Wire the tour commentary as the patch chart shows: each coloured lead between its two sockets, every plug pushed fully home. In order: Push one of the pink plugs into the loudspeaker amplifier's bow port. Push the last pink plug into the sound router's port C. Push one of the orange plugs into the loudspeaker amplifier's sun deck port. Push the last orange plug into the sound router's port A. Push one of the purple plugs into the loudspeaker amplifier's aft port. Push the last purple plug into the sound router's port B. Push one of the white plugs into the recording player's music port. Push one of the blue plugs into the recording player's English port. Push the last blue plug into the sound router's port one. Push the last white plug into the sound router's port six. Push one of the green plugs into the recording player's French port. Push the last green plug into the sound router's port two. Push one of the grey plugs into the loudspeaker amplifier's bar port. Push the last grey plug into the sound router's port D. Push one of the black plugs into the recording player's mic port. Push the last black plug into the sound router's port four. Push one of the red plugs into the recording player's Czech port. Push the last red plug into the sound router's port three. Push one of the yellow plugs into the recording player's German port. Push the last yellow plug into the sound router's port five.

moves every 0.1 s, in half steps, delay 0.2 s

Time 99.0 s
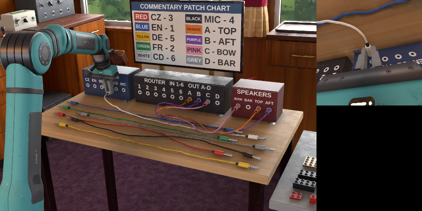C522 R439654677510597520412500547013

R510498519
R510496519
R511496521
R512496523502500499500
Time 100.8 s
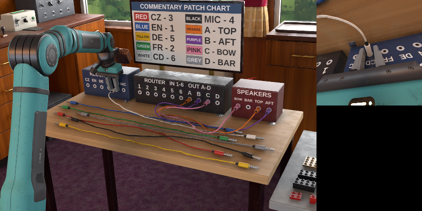C522 R443654684511598519412500547024

R492484486502498499500
R487474475502488499500
R481466469500478500500
R475464466500464500500
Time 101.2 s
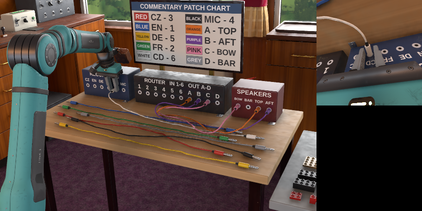C522 R443654684511597520412500547024

R468466466500456500500
R462468468500450500500
R456468471501448502500
R449476475501448502500
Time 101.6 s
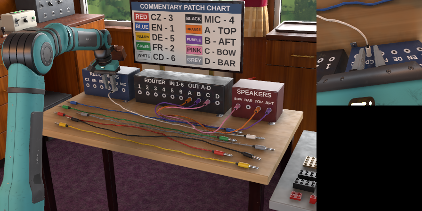C522 R439649679508597522405501531024

R445482481500448502500
R441488486500448500500
R441492490500448500500
R442496496500448500500
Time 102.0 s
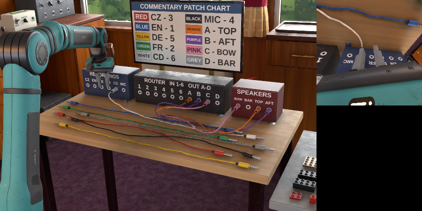C522 R432646675502597523400500507024

R440498498500448502500
R439502500500448502500
R438504502500448502500
R441504502500448500500
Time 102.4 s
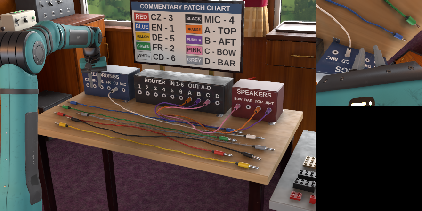C522 R422645675495597522403500476024

R440504502500448500500
R440504502500448500500
R440504503500448500500
R442504502499448502500
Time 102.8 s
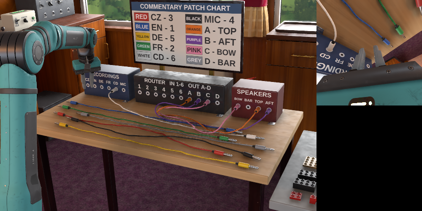C522 R413646675489597520413500451024

R442504503499448502500
R446504500499448502500
R453502500500448500500
R465502497501454501500
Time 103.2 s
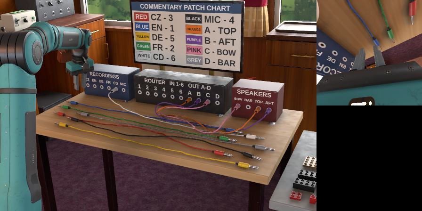C522 R405647676485598516427500431024

R475500497501462502500
R484500499501474502500
R492498498
hold
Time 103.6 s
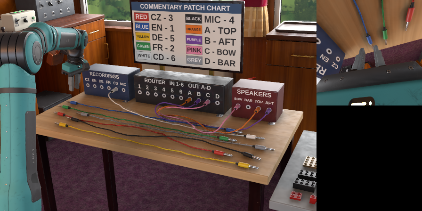C522 R399648676481597512447500415024

hold
hold
R497520499500500500497
R496544502
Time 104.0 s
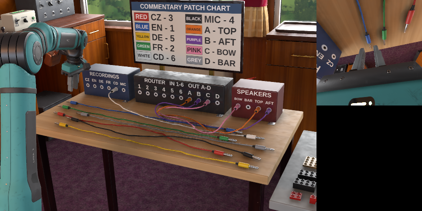C522 R398648676480597511452500412024

R496566502
R496574502
R497564499
R499548498500500500495
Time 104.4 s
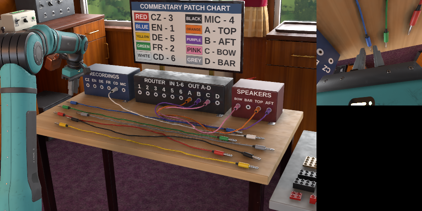C522 R398655677480597511452500412021

R501530497
R501518497
R501512497
R499508498
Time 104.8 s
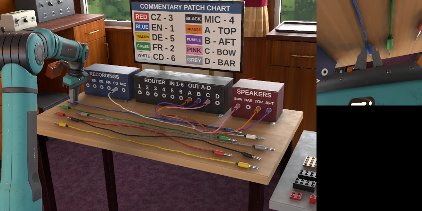C522 R397663677480597511452500412016

hold
R499502498
R501500497500500500484
hold
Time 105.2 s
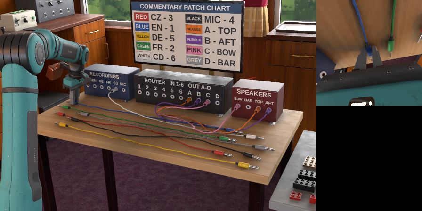C522 R397665677480597511452500412016

hold
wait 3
R501490497
R501484497
R501472497500510500500
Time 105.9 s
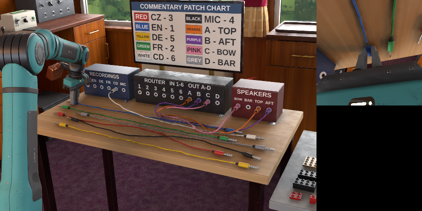C522 R397665677480597510452500412012

R502464499500522500500
R502458499500536500500
R504456500502544499500
R504454499502548499500
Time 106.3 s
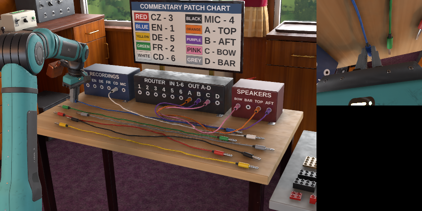C522 R398662677481597511447499415012

R506454501502550499500
R506454500502552499500
R507456502500552500500
R510456501500552500500
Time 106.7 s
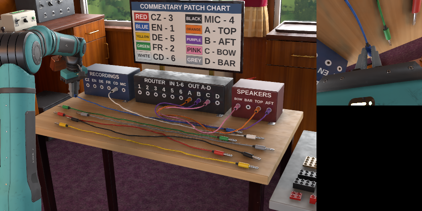C522 R398654678485597517426500433012

R513458500502552501500
R519462501503552499500
R524470502503552499500
R528484507501552498500
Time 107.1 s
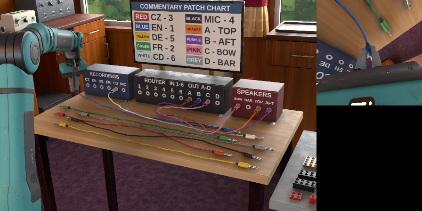C522 R400649678489597519412500453012

R531500515500552500500
R529510520500552500500
R527516523500554500500
R524516525500554500500
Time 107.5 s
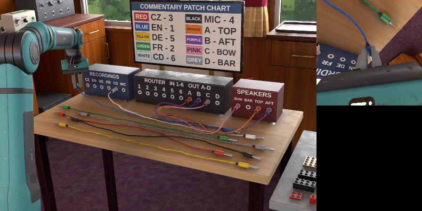C522 R405648680496597522402500482012

R523518527500552498500
R523518527500552498500
R521518527500552498500
R519516524502552500500
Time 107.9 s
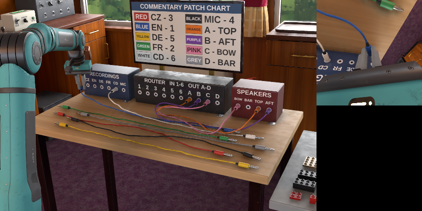C522 R408651684502597522401500510012

R516512520502552500500
R512510516502546500500
R509506510500538500500
R506502504500526500500
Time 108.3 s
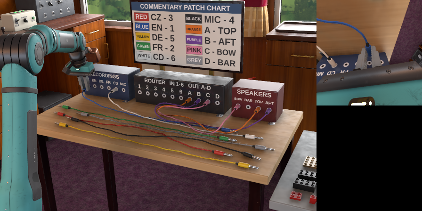C522 R411653688507597521406500534012

hold
hold
hold
hold
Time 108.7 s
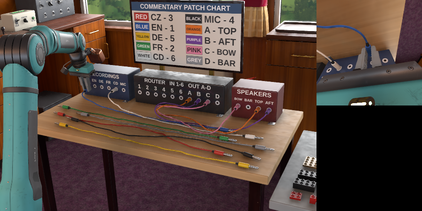C522 R412654689510597520412500547012

hold
R499496498
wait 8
R502496504
R505496509
R507496512
R507498512
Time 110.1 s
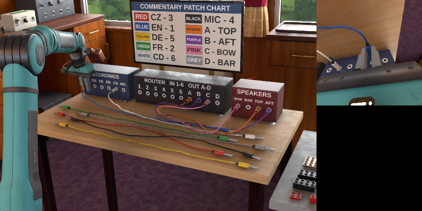C522 R412654689510597520412500547012

R508498511
R509496513
R511496517
R511496521
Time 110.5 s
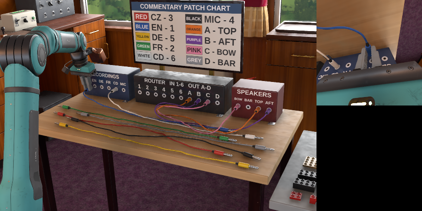C522 R413654691510597520412500547012

R511496521
R510496519
R512496523
R511496521
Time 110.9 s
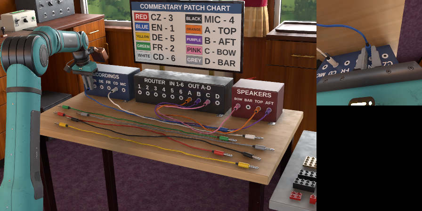C522 R415654695511598519412500547012

R512498523
R511498521
hold
R503496510
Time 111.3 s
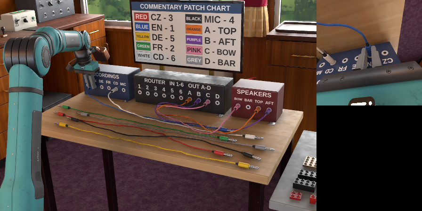C522 R416654697510598519412500547012

hold
hold
hold
R500498504
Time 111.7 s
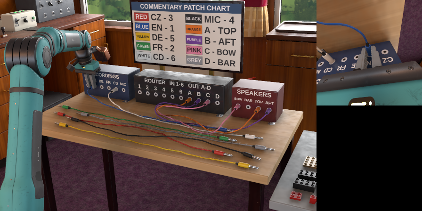C522 R416654697510598518412501547012

R499498503504500500512
R500498500
R499498498
hold
R498490492
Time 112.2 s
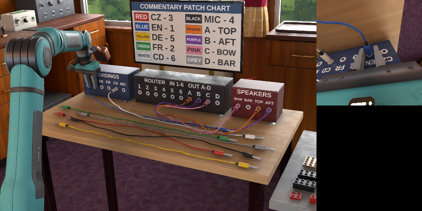C522 R416655698510598519412500547024

R492480481
R487464464
R495444432502508499500
R514434404502516499500
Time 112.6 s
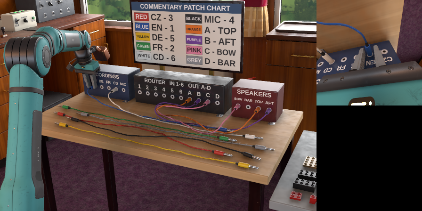C522 R415653696510598519412500547024

R550442391500528500500
R585458391500536500500
R613478397500540500500
R626490404499542498500
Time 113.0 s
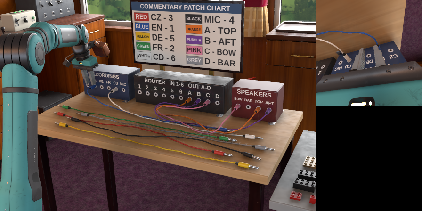C522 R420644682512597519418499557024

R632494406499542498500
R635496408499542498500
R636498408499542499500
R637496409499542499500
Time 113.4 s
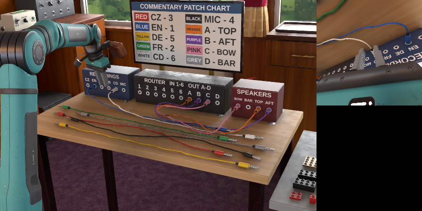C522 R439643668516597516432500573024

R637498408498542499500
R637496407500542500500
R636496408500542500500
R635498408500542500500
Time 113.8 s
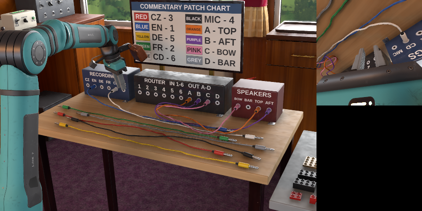C522 R460643655519597511449500586024

R635498408499542497500
R636498407499542497500
R636496407499542497500
R635496407498542499500
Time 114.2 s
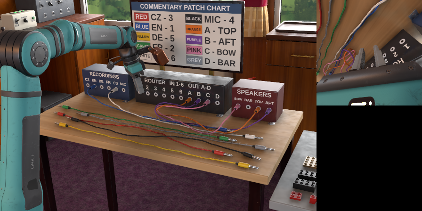C522 R480643641521598507469499595024

R636496407498542499500
R635498407498542500500
R635498409498542498500
R635498408500542498500
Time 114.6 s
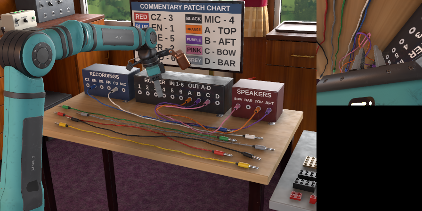C522 R498643629522598503488500599024

R635500409500544498500
R634504408500544498500
R635512408498542498500
R631516410498542498500
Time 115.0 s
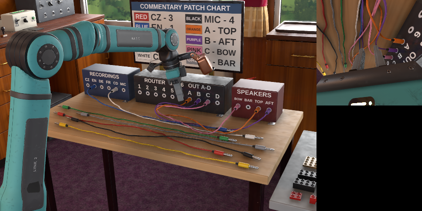C522 R521643614522598498513499599024

R621518418498542498500
R604518429500542498500
R579516444499538498500
R556510460499530498500
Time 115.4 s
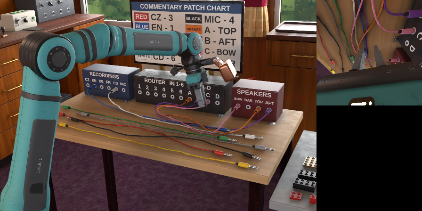C522 R539646601521597492535500594024

R531506476500520500500
hold
hold
hold
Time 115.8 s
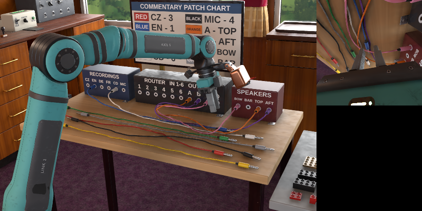C522 R546648597520597490546500589024

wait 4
R496498502
hold
hold
hold
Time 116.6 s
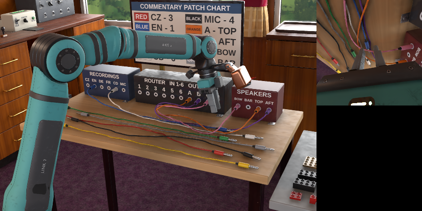C522 R546648597520597490547500588024

hold
R508522485500502500497
R514546472499504498500
R519568467499506498500
R515574473499506498500
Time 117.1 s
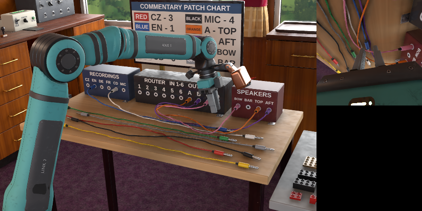C522 R547649596520597489548500588021

R509564483
R504548491500504500500
R505530493
R505514493
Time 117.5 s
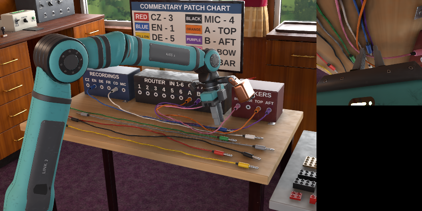C522 R549661592520597488550500586021

R509504492
R509500492500500500494
R508500493
R504502495
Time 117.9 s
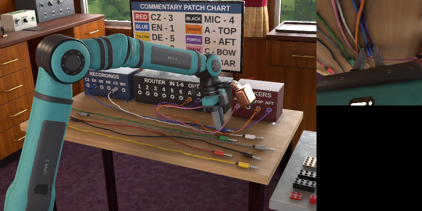C522 R550663591520597488551500586015

R501504497
R499506498
hold
R498502501
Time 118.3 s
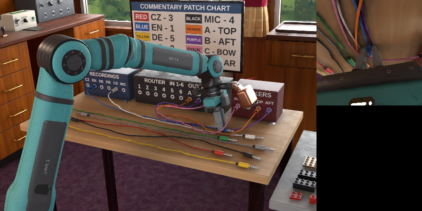C522 R551664591519597488551500586015

hold
R498498501500500500485
hold
hold
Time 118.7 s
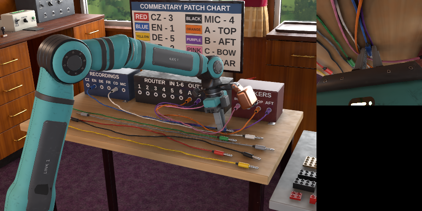C522 R551664591519597488551500586014

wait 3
R487480505
R475458513500498500500
R457426526500488500500
R444400535500476500500
R431388544500464500500
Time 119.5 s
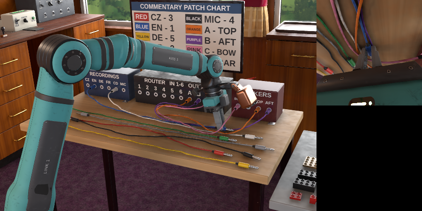C522 R550662592519597488551500586013

R419388552500454500500
R405400561500450500500
R393418567500446500500
R384442571501446502500
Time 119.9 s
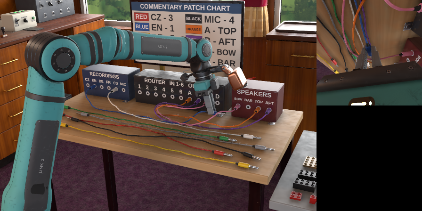C522 R541648597521597491537501593013

R377464576502446501500
R374482579502446502500
R371496579502446502500
R370504580502446500500
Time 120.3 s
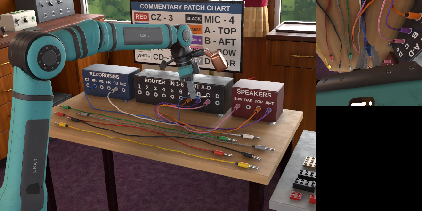C522 R523637609523597498507501600013

R369508581502446500500
R368510580502446500500
R367508579500446502500
R368510579499446502500
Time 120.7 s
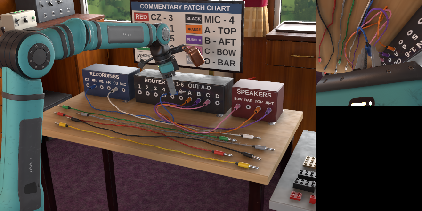C522 R506638620523597504482501598013

R369510580501446503500
R374516583501446503500
R379522589501446503500
R395536598502446501500
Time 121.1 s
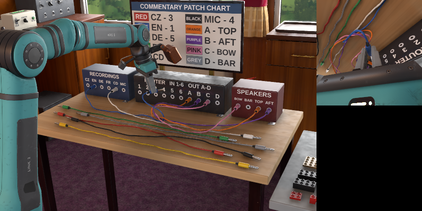C522 R486639632521597509455501589013

R413550603502446501500
R442558600502446501500
R469560589501446501500
R489552567501452501500
